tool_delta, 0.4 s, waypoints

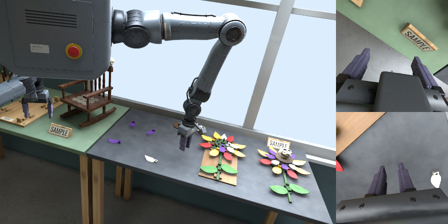R 166 667 986, 0 100 0, -64 0 -77, 27. L -542 616 1046, 0 100 0, 98 0 17, 94. Base. Camera 739, 6 45 89, 99 -13 0

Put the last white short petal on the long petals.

R430613525500499478500 L500500500 B500500500
